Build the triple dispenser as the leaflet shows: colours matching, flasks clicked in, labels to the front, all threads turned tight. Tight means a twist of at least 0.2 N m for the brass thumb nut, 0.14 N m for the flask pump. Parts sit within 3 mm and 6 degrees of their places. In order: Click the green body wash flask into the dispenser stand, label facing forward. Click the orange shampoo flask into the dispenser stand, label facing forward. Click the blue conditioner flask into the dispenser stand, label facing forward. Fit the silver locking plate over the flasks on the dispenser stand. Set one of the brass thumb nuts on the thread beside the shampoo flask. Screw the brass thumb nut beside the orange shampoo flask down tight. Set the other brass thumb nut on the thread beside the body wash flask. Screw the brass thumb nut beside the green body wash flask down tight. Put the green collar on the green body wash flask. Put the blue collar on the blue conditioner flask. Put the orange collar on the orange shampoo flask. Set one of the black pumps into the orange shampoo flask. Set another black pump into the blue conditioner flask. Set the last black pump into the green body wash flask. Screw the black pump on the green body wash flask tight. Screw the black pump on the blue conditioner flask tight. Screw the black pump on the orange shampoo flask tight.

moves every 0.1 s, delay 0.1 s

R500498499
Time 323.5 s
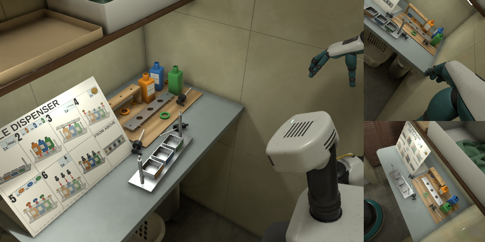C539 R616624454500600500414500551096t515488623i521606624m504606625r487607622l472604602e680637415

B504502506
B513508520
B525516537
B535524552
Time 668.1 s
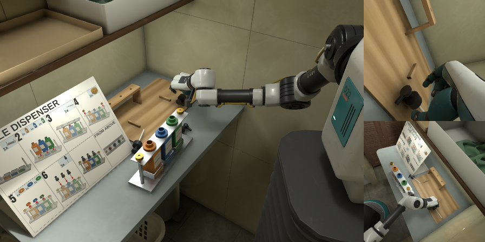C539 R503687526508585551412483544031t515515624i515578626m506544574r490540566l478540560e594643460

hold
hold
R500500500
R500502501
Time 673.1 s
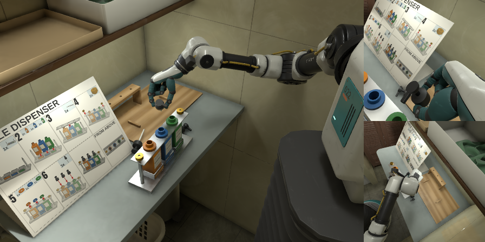C539 R483655463487591461401490511016t515525624i515566625m506545563r490542556l478542551e594628475

R488475450476493502500
R489475450476492501500
R491478456477492499500
R494483462480493497500
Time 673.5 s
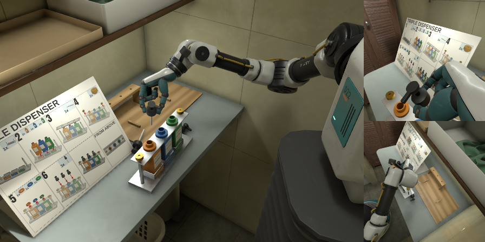C539 R478644442491573432400491503016t515525624i515566625m506545563r490542556l478542551e586633470

R496488472484495496500
R498492481488496496500
R499495487491496497500
R500497491494496497500
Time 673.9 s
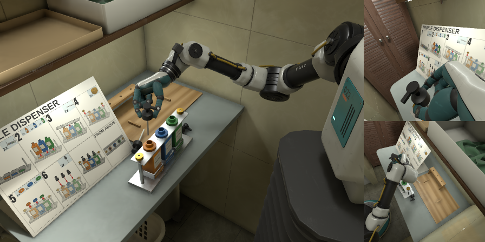C539 R477640431499558419400495498016t515525624i515566625m506545563r490542556l478542551e579636465

R499498494495496497500
R499499495496496497500
hold
hold
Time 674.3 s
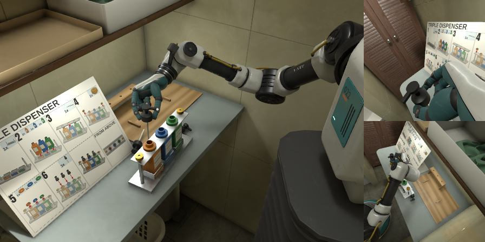C539 R477639428507551414400500492016t515525624i515566625m506545563r490542556l478542551e576637462

R501499499500500500500
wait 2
R501502498
R500506497500500499500
R500511497
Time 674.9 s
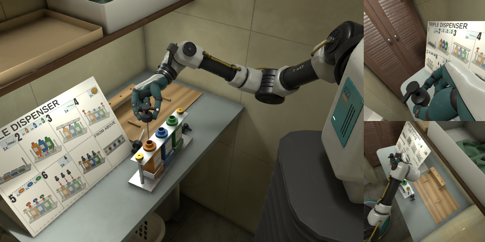C539 R477640428507550414400500492016t515525624i515566625m506545563r490542556l478542551e575637462

R500514498
R501518499
R501520499
R501522499
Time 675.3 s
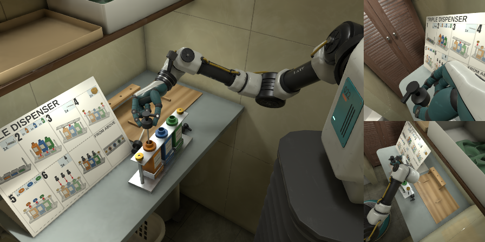C539 R477646428508550414400501492016t515525624i515566625m506545563r490542556l478542551e575639460

R501522499
R501520499
R501517498
R501513499
